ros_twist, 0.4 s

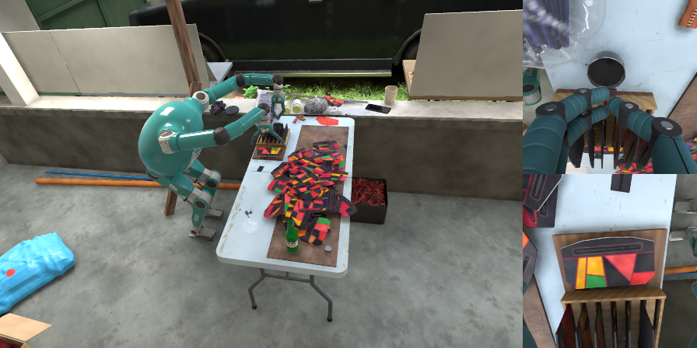R 590 11 101, -1 0 -100, -100 -1 1, 126, tips 0 -94 132, 12 93 134, -12 92 134. L 592 324 92, 1 -34 -94, 100 1 0, 0, tips 0 6 144, 12 -9 146, -12 -9 146. Base. Camera 1077 -1576 1312, -25 71 -66, 97 23 -11

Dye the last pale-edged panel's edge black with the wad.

right_twist: {linear: {x: 0.006, y: 0.011, z: -0.136}, angular: {x: 0.00, y: 0.00, z: 0.06}}
right_gripper: {position: 0.126}
right_thumb: {thumb_x: 0.000, thumb_y: 0.000, thumb_z: 0.000}
right_index: {index_x: 0.000, index_y: 0.000, index_z: 0.000}
right_middle: {middle_x: 0.000, middle_y: 0.000, middle_z: 0.000}
left_twist: {linear: {x: 0.000, y: 0.000, z: 0.000}, angular: {x: 0.00, y: 0.00, z: 0.00}}
left_gripper: {position: 0.001}
left_thumb: {thumb_x: 0.000, thumb_y: 0.000, thumb_z: 0.000}
left_index: {index_x: 0.000, index_y: 0.000, index_z: 0.000}
left_middle: {middle_x: 0.000, middle_y: 0.000, middle_z: 0.000}
cmd_vel: {linear: {x: 0.000, y: 0.000}, angular: {z: 0.000}}
